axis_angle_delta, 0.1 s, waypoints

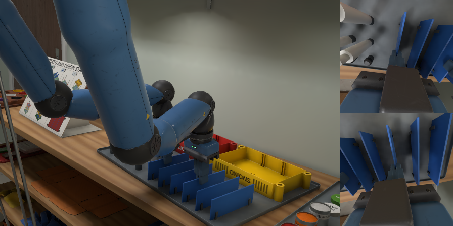R 570 -80 61, 14 -2 -99, -12 -99 0, 3. L 590 83 60, 14 -2 -99, -12 -99 1, 3. Base. Camera -218 -686 527, 70 66 -27, 70 -71 6

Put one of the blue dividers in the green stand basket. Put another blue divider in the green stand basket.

right position: 0.0 0.0 1.0; rotation: 0.24 0.38 0.90 0.5; gripper: 0.0
left position: 0.0 0.0 1.0; rotation: -0.31 0.49 0.81 0.5; gripper: 0.0
base: 0.0 0.0 0.0
